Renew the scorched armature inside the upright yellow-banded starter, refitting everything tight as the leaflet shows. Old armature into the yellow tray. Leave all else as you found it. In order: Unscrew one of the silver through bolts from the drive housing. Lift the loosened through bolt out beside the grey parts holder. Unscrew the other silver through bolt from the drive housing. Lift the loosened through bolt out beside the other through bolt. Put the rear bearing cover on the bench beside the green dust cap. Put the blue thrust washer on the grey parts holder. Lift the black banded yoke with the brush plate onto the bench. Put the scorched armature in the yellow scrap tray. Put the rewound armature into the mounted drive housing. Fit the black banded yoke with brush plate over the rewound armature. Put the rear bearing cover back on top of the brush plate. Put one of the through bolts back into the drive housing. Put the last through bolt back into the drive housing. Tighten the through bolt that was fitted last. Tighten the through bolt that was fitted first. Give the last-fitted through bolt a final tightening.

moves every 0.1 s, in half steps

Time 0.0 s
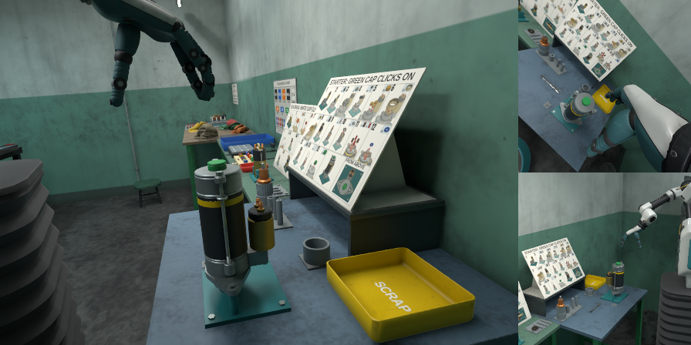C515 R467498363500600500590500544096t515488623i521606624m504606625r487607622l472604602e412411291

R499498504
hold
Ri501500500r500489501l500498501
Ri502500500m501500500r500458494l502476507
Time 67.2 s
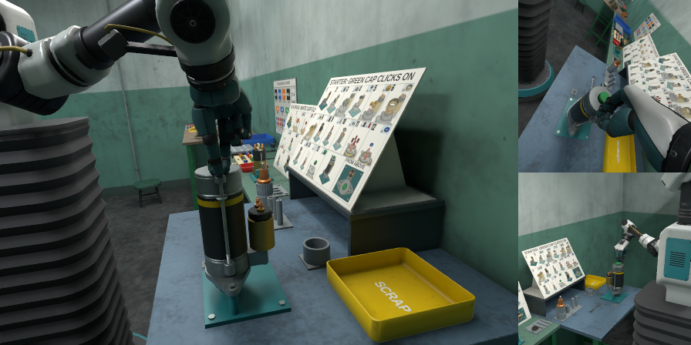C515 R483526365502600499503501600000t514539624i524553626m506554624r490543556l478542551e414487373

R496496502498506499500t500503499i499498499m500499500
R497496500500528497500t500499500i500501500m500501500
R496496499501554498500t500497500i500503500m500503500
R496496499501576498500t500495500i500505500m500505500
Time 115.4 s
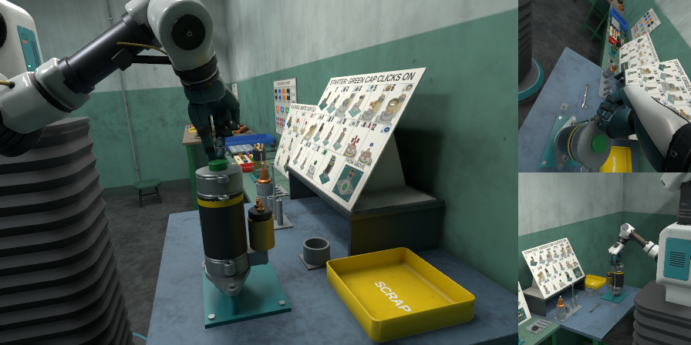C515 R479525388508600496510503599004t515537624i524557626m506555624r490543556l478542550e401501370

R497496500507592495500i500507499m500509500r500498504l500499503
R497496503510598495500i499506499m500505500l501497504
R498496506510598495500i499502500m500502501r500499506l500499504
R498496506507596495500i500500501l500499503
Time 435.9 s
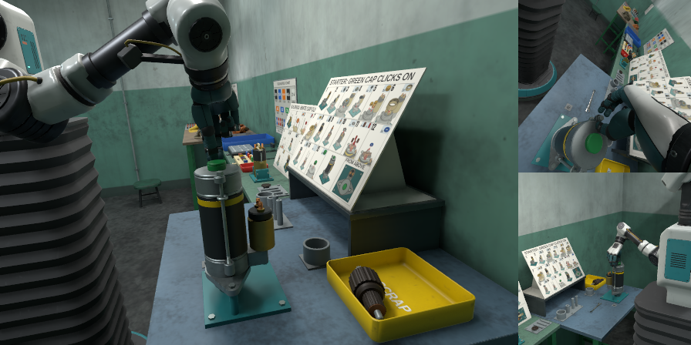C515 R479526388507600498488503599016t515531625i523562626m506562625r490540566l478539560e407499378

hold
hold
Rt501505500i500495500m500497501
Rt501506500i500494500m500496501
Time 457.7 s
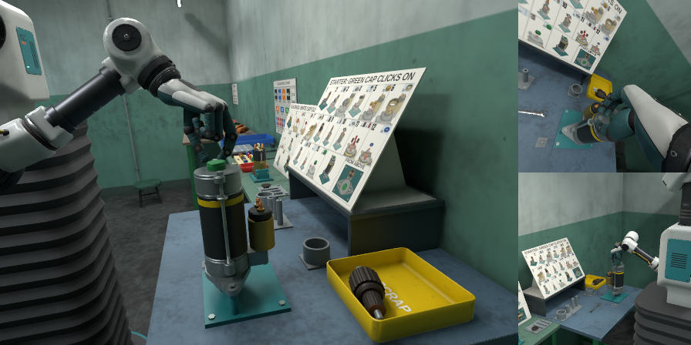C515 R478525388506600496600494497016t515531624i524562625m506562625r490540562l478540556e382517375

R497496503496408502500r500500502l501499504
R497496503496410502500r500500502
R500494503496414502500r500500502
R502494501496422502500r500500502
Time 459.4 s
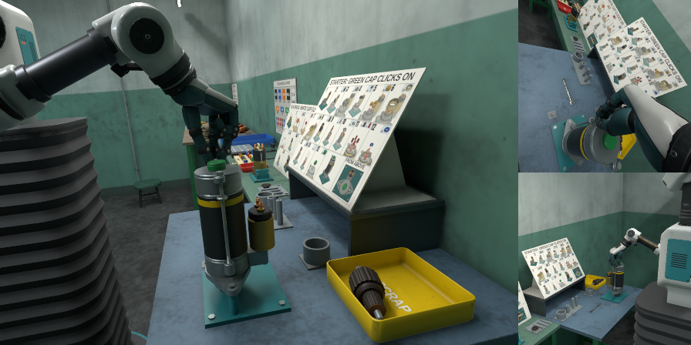C515 R478526388507600497561498579003t515537625i524553626m506557626r490540566l479539560e387502362

Rt501511496i499496498m500493497r500500497l500500498
Rt501515494i498494497m499491496l501500497
Rt501514495r500500497
Rt501515495m499491496r500500497l501501497
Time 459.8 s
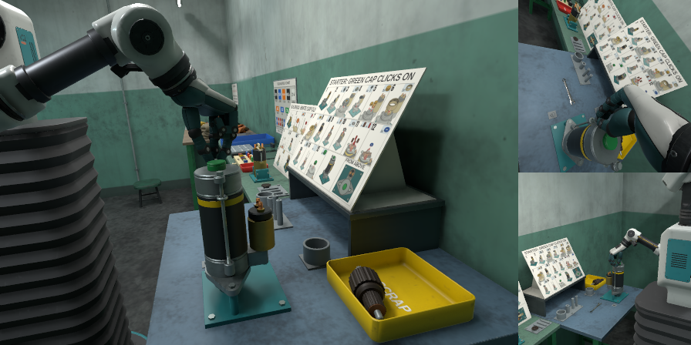C515 R478526388507600497561498579000t515538624i524552625m506556625r490540563l479539557e387502362

hold
R502500501500504500500r500500497l500500498
R502500501500520500500t501514495m500492497r500501497l500500498
R502500501503540500500
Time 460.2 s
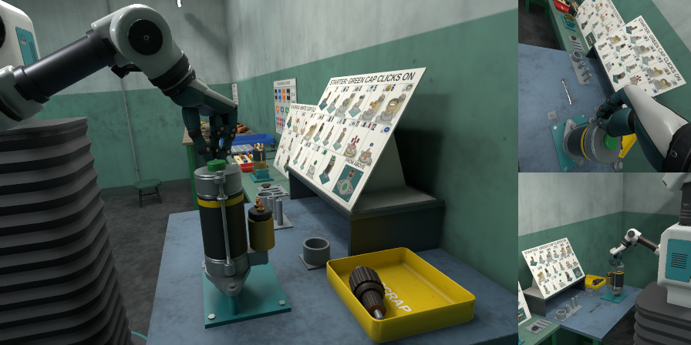C515 R478526388507600497563498578000t515538624i523552625m506556625r490540560l479540555e386502361

R499500502504566498500r500501498l500501498
R499500502504586498500
R500502503505596497500
R502502501505600497500m500492496r500501498l500501499
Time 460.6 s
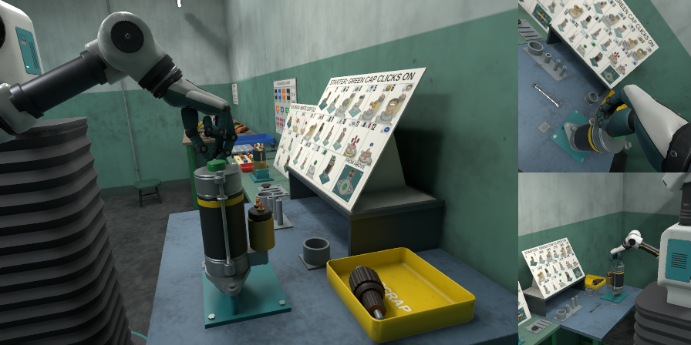C515 R478526388507600497592495539000t515539624i523552625m506556626r490541558l478540552e380509364

R502500501507600498500
R502500501507600498500
R502502501505600497500i499496499r499501499l500501499
R500502500504602498500
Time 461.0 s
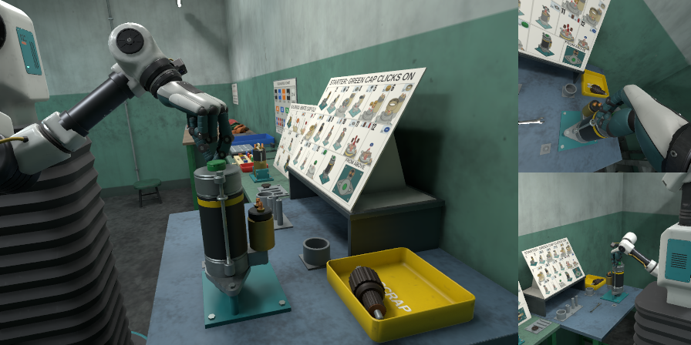C515 R478526389508600498592492460000t515539624i523550624m507557626r490542556l478542551e386523390

R500502500506602500500i500499500m499490495
R498502499506600500500
R498502499504582498500
R497502500503560500500
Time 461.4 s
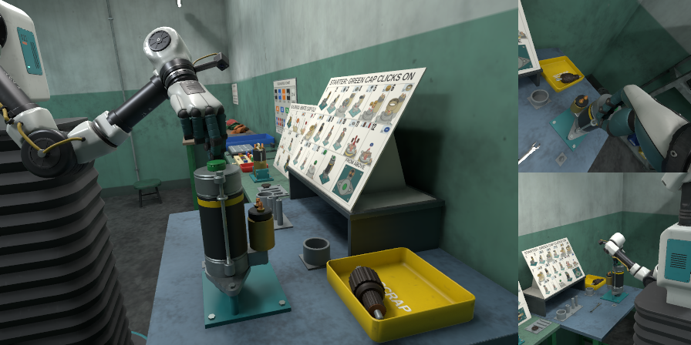C515 R479526389507600498547495412000t514539624i523548624m506556626r489543555l478542551e396523410

R497502500500536500500
hold
R496502499500504500500i500502500m499489494r500501500
hold
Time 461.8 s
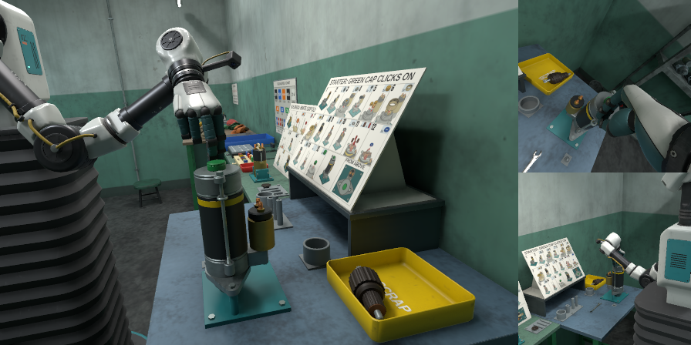C515 R479526389507600497533495406000t514539624i523548624m506557626r489543555l478542551e399521413

hold
R496496499t502511496m500492496
R496492499499494502500t501504499i500500501m501497499
R497494497497472500500t500498500i499500500m500503501
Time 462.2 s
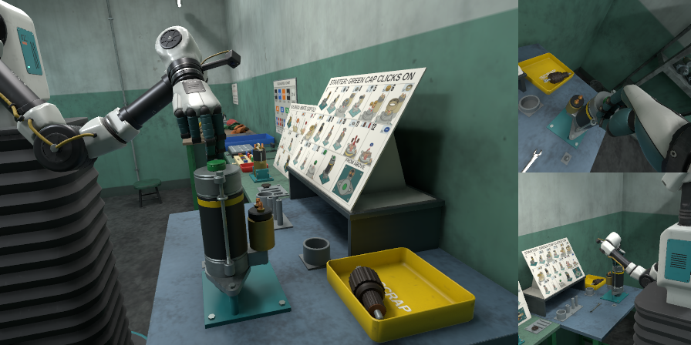C515 R478525389506600497535495406000t515541623i523550624m505553624r490543556l478542551e399521413

R498498499497446500500t499495501i500502500m500507502
R497498500494422500500t499494500i501506500m500508501
R496498499493406502500t500492500i501512500m500506500r500500503l500500502
R496496499493398502500t500492500i501513501m501503500r500498506l501498505
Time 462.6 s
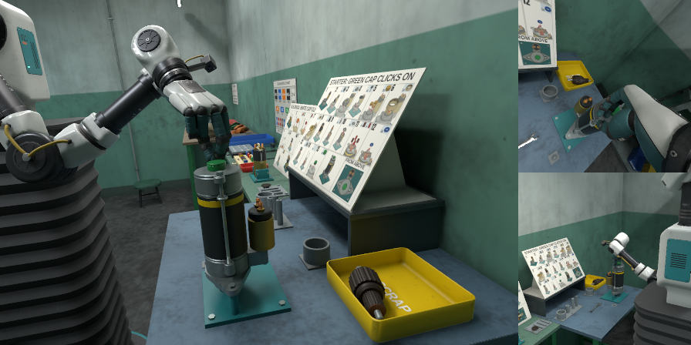C515 R479526388506600497577494436009t514534624i524555624m505561625r490543556l478542551e391524401

R497494500493394502500t501496500i500509501r501496505l501497506
R497494503494394500500t501500500i500502501r500498505l501499503
R496494505494394500500r500501503l500500502
R496494505496396502500r500501503l500500502
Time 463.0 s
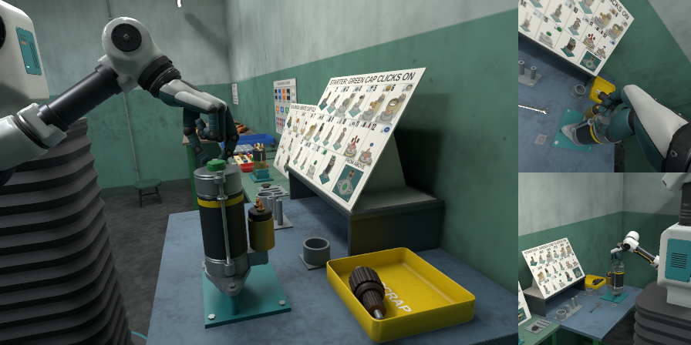C515 R478526388506600496600494508017t515531624i524563625m506562625r490541563l478540557e381514371

R497494503496400502500r500500502
R500492503496410502500
R502492504497420500500r500499501l501500501
R502498504499440502500
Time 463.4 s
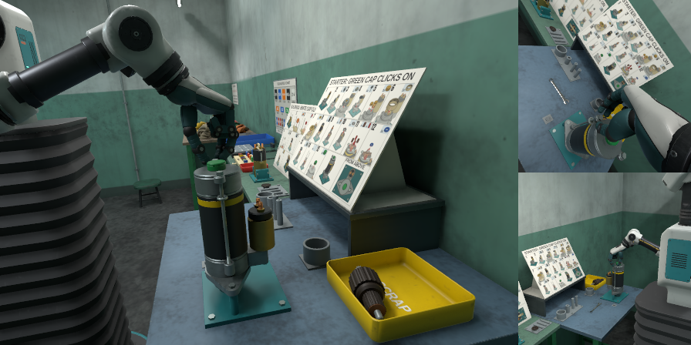C515 R478525388507600497574497568016t515531624i524562625m506562625r490540565l478540559e384502361

R500504503499464502500r500500501l500499501
R497504503500482500500l500499501
hold
Rt500500501
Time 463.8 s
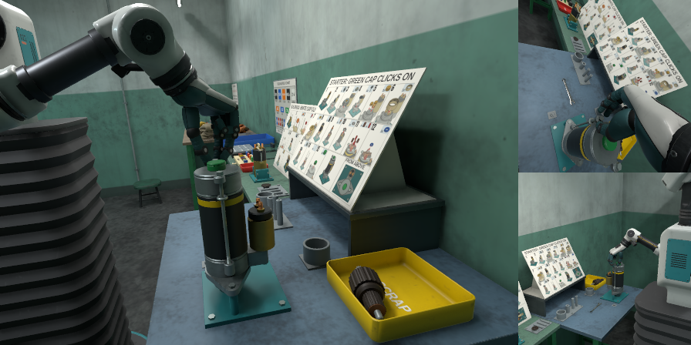C515 R478526388507600497560498580016t515532624i524562625m506562625r490540566l479539560e387502362

hold
hold
hold
Rt500504500i500495500m500495500
Rt500505500
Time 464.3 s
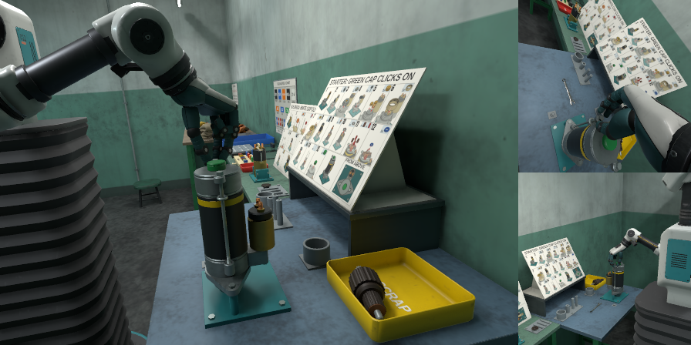C515 R478526388507600497561498580011t515534625i524560626m506559625r490540566l479539560e387502362

Rt500505500i500494500m500495500
Rt500505500i500494500m500495500
Rt500505500i500494500m500500499
Rt500501499i500497499m500498499
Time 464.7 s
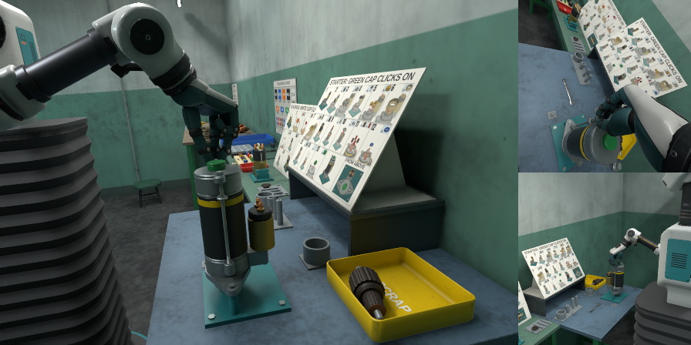C515 R478526388507600497561498580003t515537625i524554626m506557625r490540566l479539560e387502362

Rt500506497i499498498m500496498r500500499l500500499
Rt501512496i498496498m500493498r500500497l501500497
Rt501515495i498495498m499492497
Rr500500497l501501497
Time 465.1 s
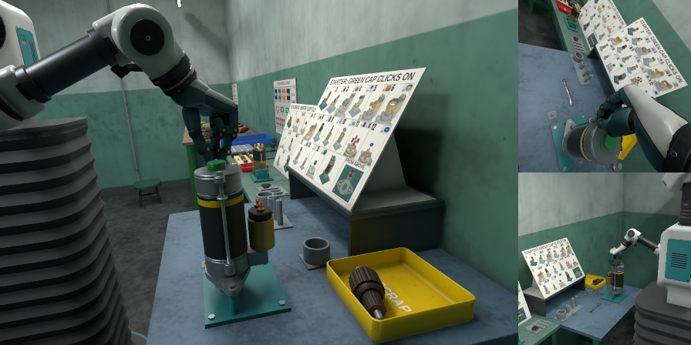C515 R478526388507600497561498579001t515538624i523554625m506556625r490540564l479539557e387502362

Rr500500497l501501497
Rt501513495r500500497
R500500503500504500500i499494498r500500497l500500498
R500500503500518500500
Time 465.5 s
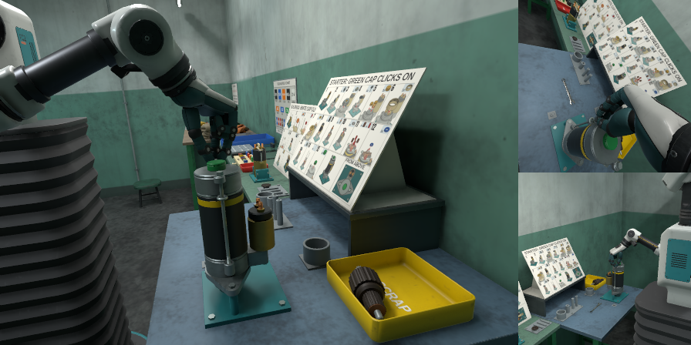C515 R478526388507600497563498578000t515539624i524553625m505555625r490540560l479540554e386502361

R500500503503538500500r500501497l500500498
R500500503504562498500
R500500503504580498500
R500500503505588497500r499501499l500501499
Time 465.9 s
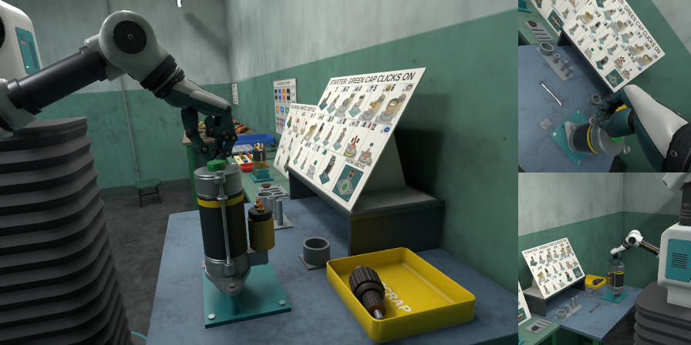C515 R478526388506600497587496549000t514540624i524553625m505555625r490541557l479540552e381505361

R502500504505590497500
R502498504504578498500
R502498504504560498500t504512496i498496498r500501499l500501499
R502498501501534498500
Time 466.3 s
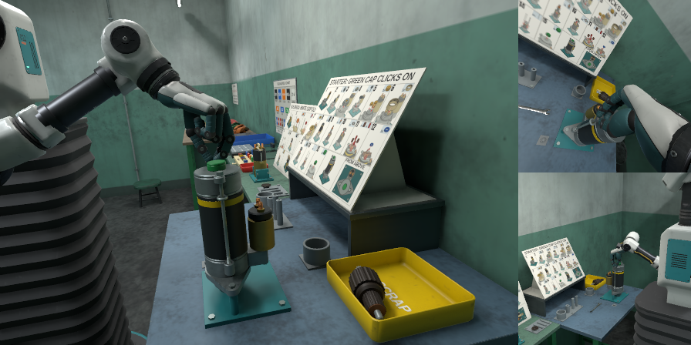C515 R478526388507600498600493493000t512540623i523552624m505555625r490542556l478541551e381517375

R502500501500514500500
Rt506513496r500501499
hold
R500498500t505510496i499498499m500495497
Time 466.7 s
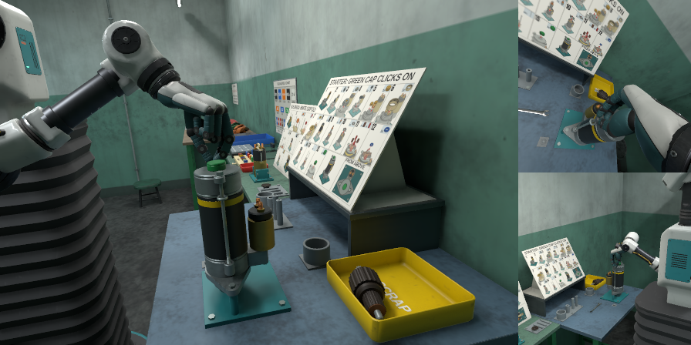C515 R478526388507600497599493491000t512540624i523552624m505555625r490543556l478542551e382518377

R500494500500500500500t502504499i500499500m500498499
R502490501500496500500t500499500i500501500m500501500r500499500
R503490500497474500500t500497500i500502500m500503500
R500492500497450500500t500495500i500505500m500505500
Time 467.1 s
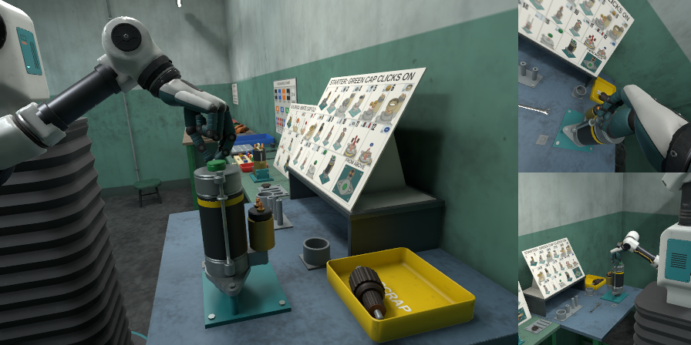C515 R478525388506600497600494504004t512537624i523554625m505557625r490542556l478542551e382516374

R498496499496424502500t501494500i501509500m500506500r500499504l500499501
R497496500495408503500t502495500i500508500m501504500l501498506
R499494502494408500500i500504501r500499507l500499504
R500494503497418500500t502499501i500501501l500499502
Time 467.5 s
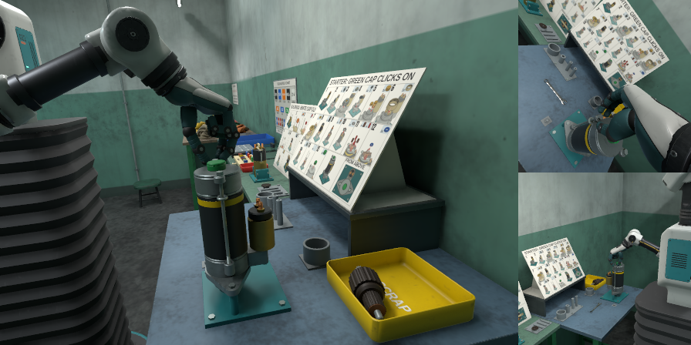C515 R478526388507600497579497561016t514532624i524562625m506562625r490540562l478540555e382504361

R502498504497440500500r500500504l500500502
R502502504499462502500r500500502
R499502504500480500500r500500502
Rl500500502
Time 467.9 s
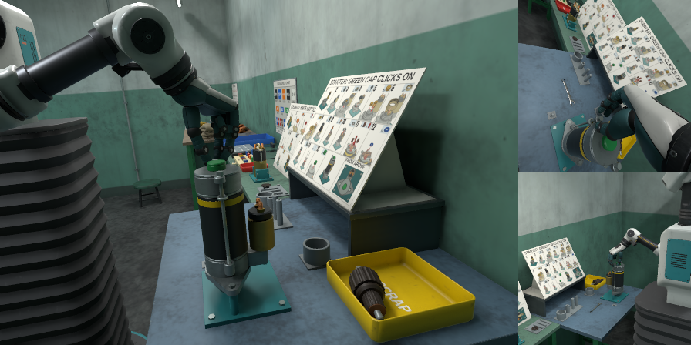C515 R478526388507600497561498579016t515531625i524562625m506562625r490540565l478540557e387502362

Rr500500501
Rt500500499
Rl501500501
hold
R499500502
Rl500499501
Rt500502501i500496500m500497500
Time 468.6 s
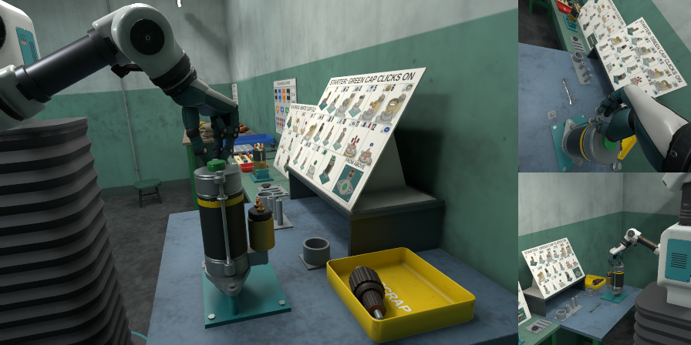C515 R478526388507600497561498579016t515531624i524562625m506562625r490540566l479540559e387502362

Rt500503501i500495500m500495500
Ri500494500
R500502503t500505500i500494500m500495500
Rt500506500i500494500m500495500
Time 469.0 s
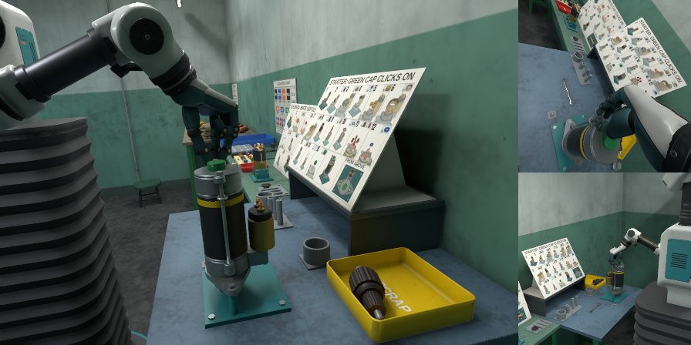C515 R478526388507600497561498579007t515534625i524556626m506557625r490540566l479539560e387502362

Ri499499500m500495500
Rt500502499i499497499m500499499
Rt500508497i499495498m500497498r500500499l500501499
Rt501513495i498492497m500495497r500500497l501500497
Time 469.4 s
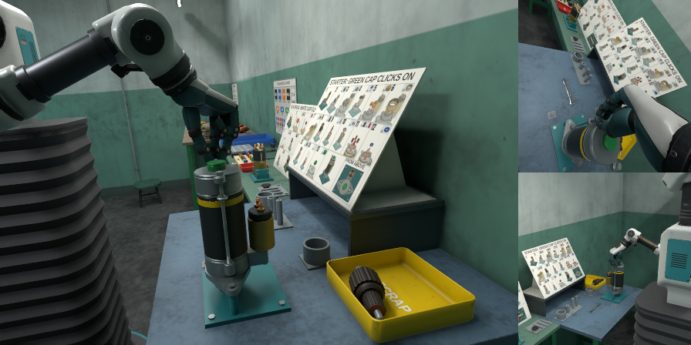C515 R478526388507600497561498579003t515537625i524554626m506555625r490540566l478539560e387502362

Rt501515495i498492497m500493497l501501497
Rr500500497
Rr500500497l501500497
Rm499492496l500500498
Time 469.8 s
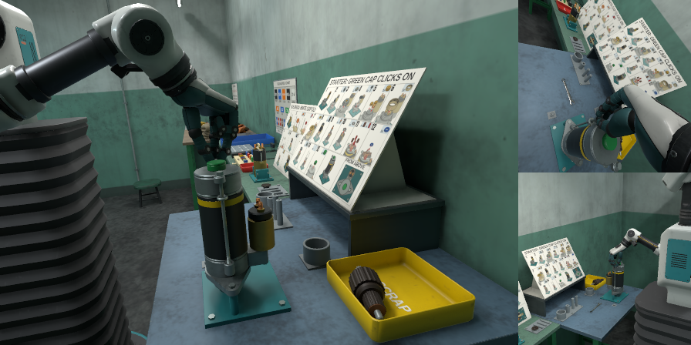C515 R478526388507600498561497579001t515538624i524552625m507555625r490540561l479540555e387502362

Rr500500497l500500498
R499500502499502502500r500500497l500500498
R499500502500516500500
R500500503503536500500r500501498l500501498
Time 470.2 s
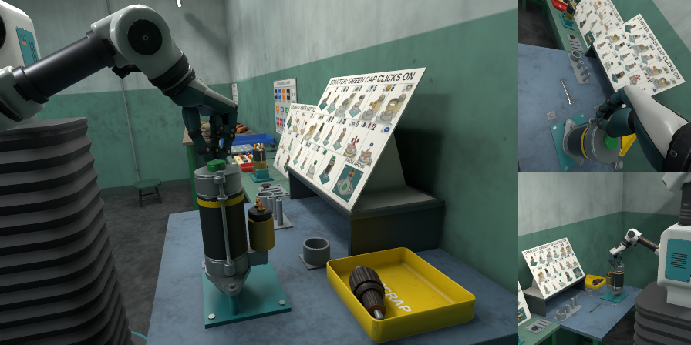C515 R478526388507600497564498577000t515538624i524551625m506555625r491540558l479540553e386502361

R499500502504562498500
R499500502504584498500
R500500503505598497500i499496499r499501499l500501499
R503500503507602498500
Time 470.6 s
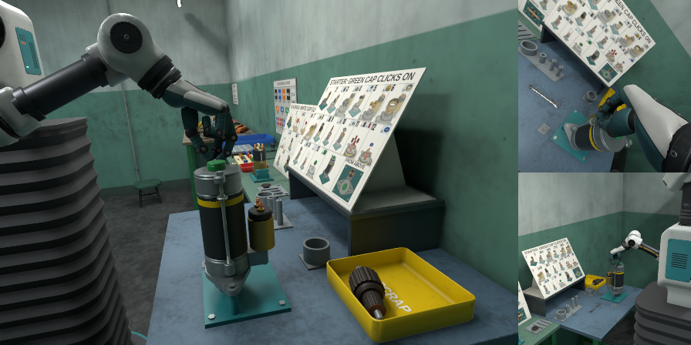C515 R478526388507600497597494524000t513539624i524550625m506556626r490542557l478541552e380508364

R502500501507604498500
R503500500505604497500i498496498m500492497r500501499
R502500501505604497500
R502502501505604497500
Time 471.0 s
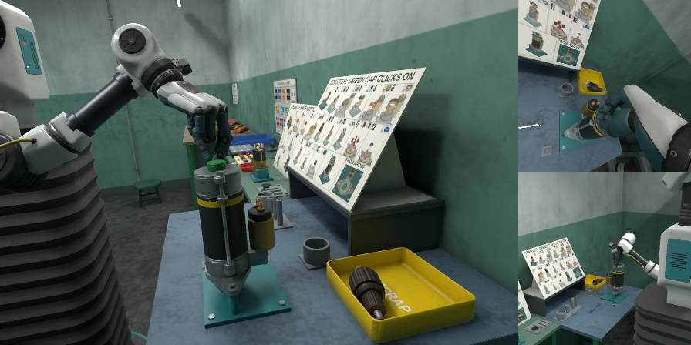C515 R478526389507600498588493452000t510541623i523547624m506555626r490542556l478542551e386523389

R502502501504590498500t507511496i500499500m499492496
R500502500503568500500t506508498m500494497
R500502500502540501500t506509497i500499500m500493497
R500504500500518500500
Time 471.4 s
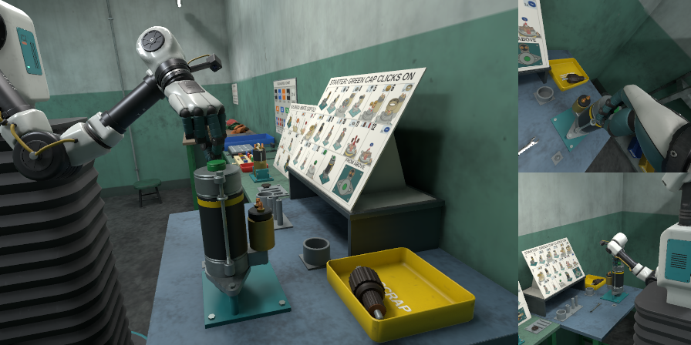C515 R478526389506600497561494421000t510543622i523545623m506555625r490542556l478542551e393524406

Rt506509497
hold
Rt506509497r500501500
R500500500500500500500t506506498i500502500m500495497r500500501l500500501
R500496500500498500500t505498501i501509502m500501499r500500503l500500503
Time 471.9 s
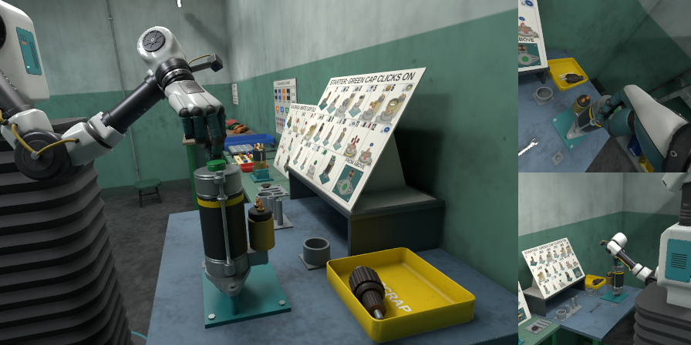C515 R478526389506600497561494421000t511543622i523546623m506555625r490543557l478542552e394524407

R501494498497480500500t505490502i501515502m500506500r500498508l501498506
R500494497497454500500t504488502i501513502m500507500r500499505l500499504
R498498499496428502500t503488502i500512501
R497496500494408500500t501494501i500505500m500502500r500500502l500500502
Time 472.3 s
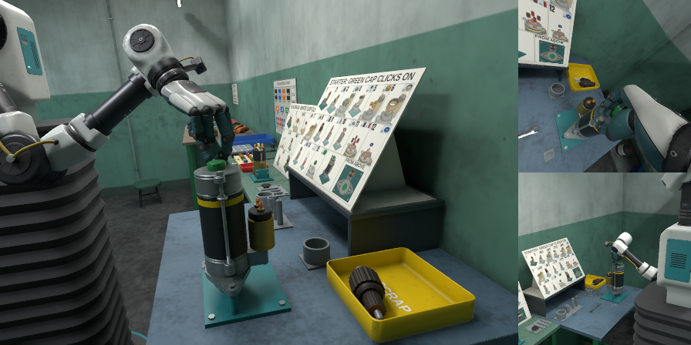C515 R479526388506600497586493450016t515531624i524562625m506563625r490541563l478540557e389524398

R496494502494398500500t500499500
R495492503493396502500r500500502
R496494505495398503500r500500502
R499494504496400502500r500499501l501499501
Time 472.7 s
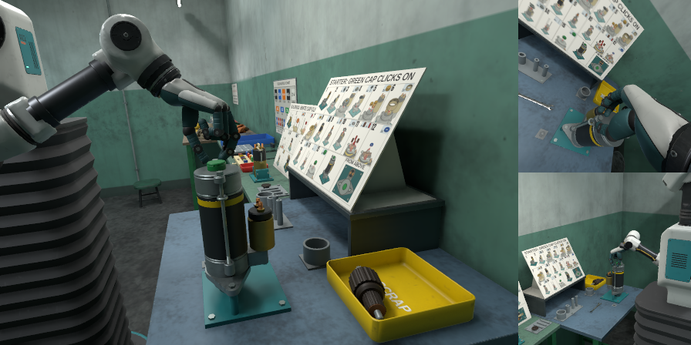C515 R478526388506600496597495523017t515531624i524563625m506562625r490541565l478540558e381513370

R500494503496402502500r500499501
R500494503497412500500
R500496503499426502500
R500500503499448502500
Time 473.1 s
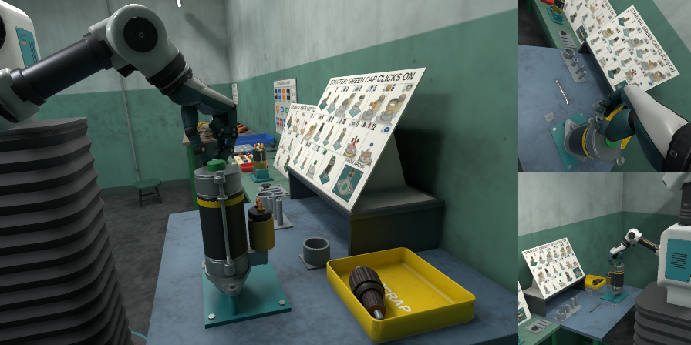C515 R478526388506600497568498573016t515531624i524563625m506562625r490540566l479539559e385502361

R500502503500470500500
R499502502
hold
R499500502500500500500
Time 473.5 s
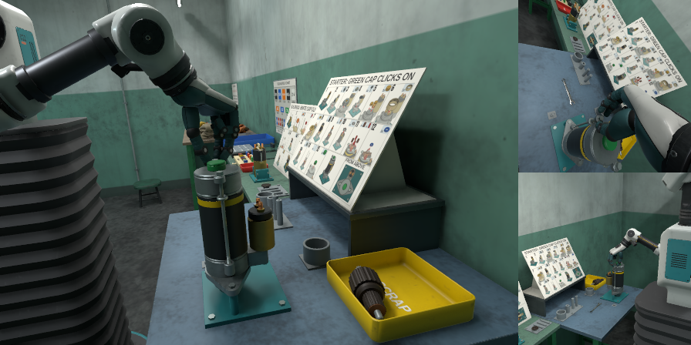C515 R478526388507600497561498579016t515532624i524563625m506562625r490540566l479539559e387502362

hold
hold
R499496502t499500501
R499492502499496502500
R499492502499476502500
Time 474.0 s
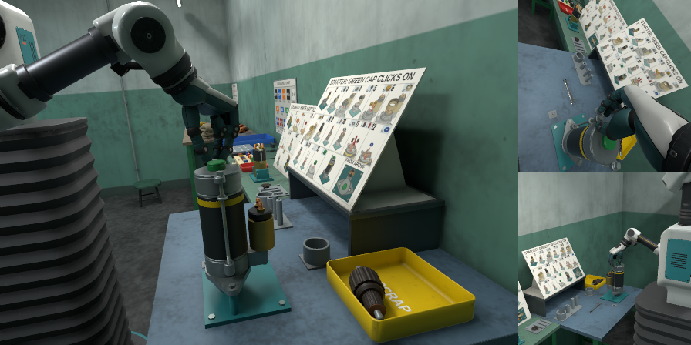C515 R478525388506600497558499581016t515531625i524563625m506562625r490540566l479539559e387501362

R500494503497460500500
R500500503497460500500
R500504503499470502500t500500499
R499502502499484502500
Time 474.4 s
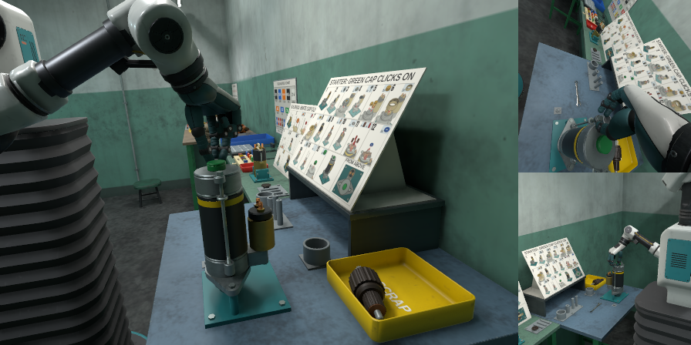C515 R478526388507600498536500593016t515531624i524563625m506562625r490540566l479539559e394501366

hold
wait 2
Rt500503500i500496500m500495500
R499502502
Rt500504500i500496500m500495500
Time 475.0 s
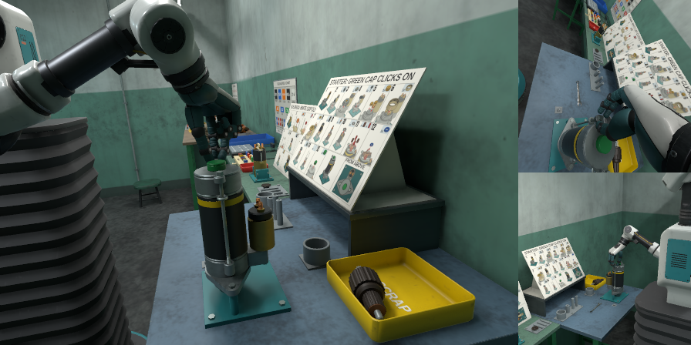C515 R478526388507600497535500594012t515532624i524560625m506559625r490540566l479539559e394501367

Rt500504500i500496500m500495500
Rt500504500i500496500m500495500
Rt500505500i500496500m500500499
Rt500505500i500495500m500501499
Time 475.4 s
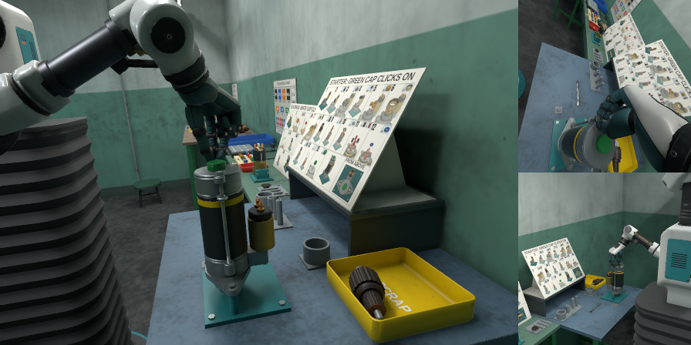C515 R478526388507600497535500594006t515535625i524556625m507555626r490540566l479539559e394501367

Rt500506500i500495500
Rt500507500
Rt500504499i499498499m500499500
Rt501508497i498496498m500496499r500500498l500500499
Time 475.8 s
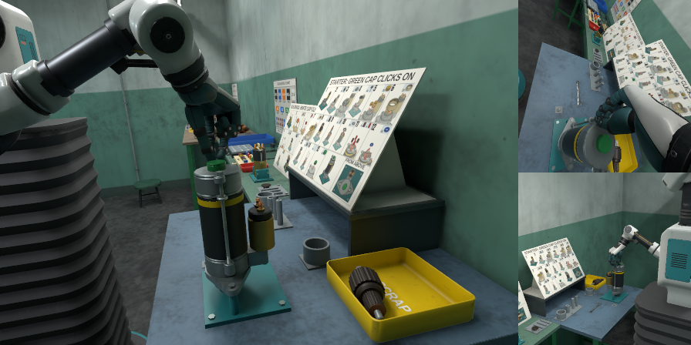C515 R478526388507600497535500594001t515538626i525553626m507557625r490540566l479539559e394501367

Rt501513494i498493497m499494497r500500497l500500497
R500502503500512500500t502515494m499494497r500500497l501500497
R500502503501530498500i498493497r500500497
R499500504504546498500r500500497l501501498
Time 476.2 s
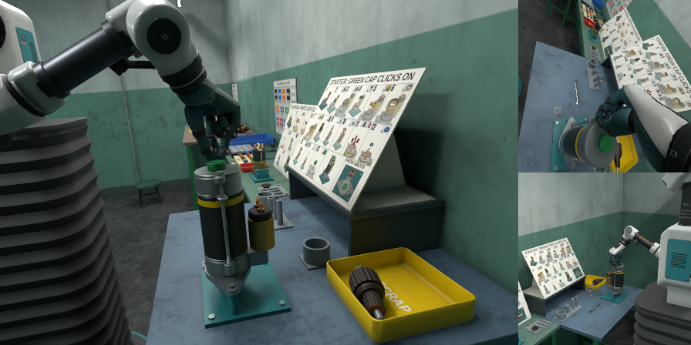C515 R478526388507600497543500590000t514540624i524552625m506554624r490540563l479539556e392502365

R499500504504556498500r500500497l500500498
R499502504504562498500
R500502503504562498500t504513495r500500497l500500498
R502502504504558498500
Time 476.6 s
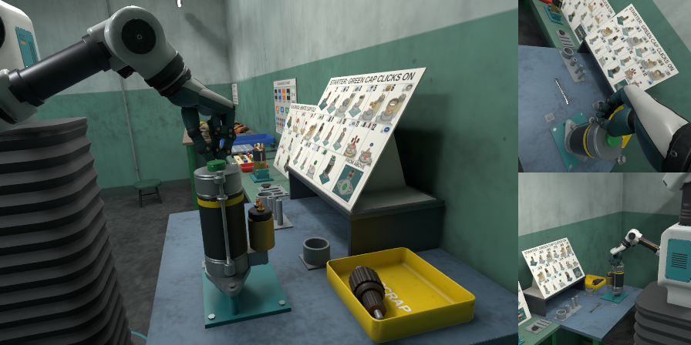C515 R478526388507600497572497569000t512540624i524551625m506556624r490540560l479539554e383503360

R502500504504554498500
R502500504504540498500t505512496r499501498l500501499
R503502503501520498500t504506498i499498499m501499500r499501499
Rt503504499i500501500m501500500r500502500l500501500
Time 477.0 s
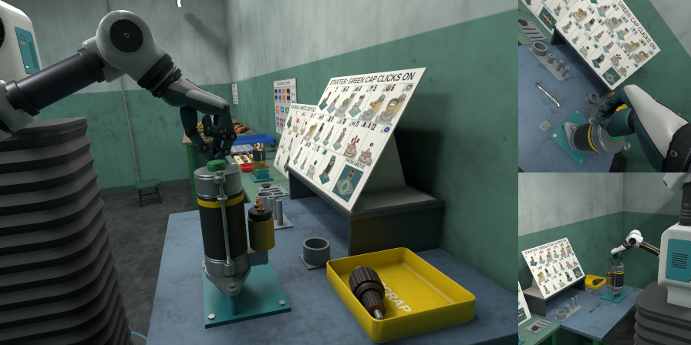C515 R478526388507600497591495542000t512542623i523548624m506554624r490541557l479540552e380505361

Rr500501502l500500501
hold
R505500504t503503499i500501501r500500502l501500502
R505496504500500500500t503498501i500506502m500503501r500499503l501499504
